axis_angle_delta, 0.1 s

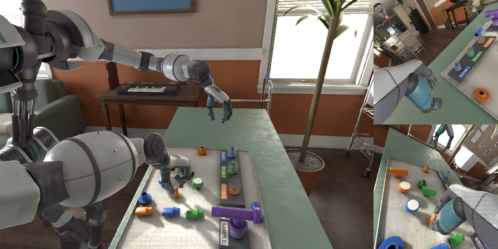R 565 -109 54, 0 0 -100, 65 76 0, 9, tips 21 37 153, 23 79 155, 8 54 92. L 706 300 148, 0 1 -100, -94 35 1, 35, tips 22 -30 153, 30 -86 154, 6 -86 154. Base. Camera 702 -713 592, -14 89 -43, 99 14 -3

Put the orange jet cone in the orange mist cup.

right position: 0.0 0.0 0.0; gripper: 0.3; thumb: 0.0 0.5 0.0; index: 0.1 -0.6 0.0; middle: 0.0 0.0 0.0
left gripper: 3.5; thumb: 0.0 0.0 0.0; index: 0.0 0.0 0.0; middle: 0.0 -0.1 0.0
base: 0.0 0.0 0.0
